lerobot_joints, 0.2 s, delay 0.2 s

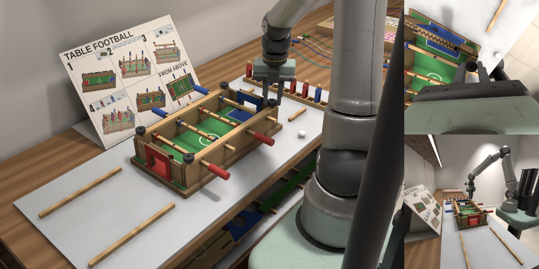R joints 59 14 26 120 -8 47 -149, 371 -241 120, 0 0 -100, -86 -51 0, 27. Torso joints 430. Base. Camera -189 637 715, 57 -59 -57, -74 -67 -4
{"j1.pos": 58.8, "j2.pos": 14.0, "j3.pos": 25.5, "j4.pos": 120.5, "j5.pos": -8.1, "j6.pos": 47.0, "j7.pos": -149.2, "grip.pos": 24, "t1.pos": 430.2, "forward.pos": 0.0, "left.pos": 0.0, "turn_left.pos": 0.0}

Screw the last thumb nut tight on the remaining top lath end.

{"j1.pos": 54.8, "j2.pos": 13.7, "j3.pos": 20.9, "j4.pos": 120.3, "j5.pos": -6.7, "j6.pos": 46.9, "j7.pos": -125.7, "grip.pos": 0, "t1.pos": 430.1, "forward.pos": 0.0, "left.pos": -0.1, "turn_left.pos": 0.0}
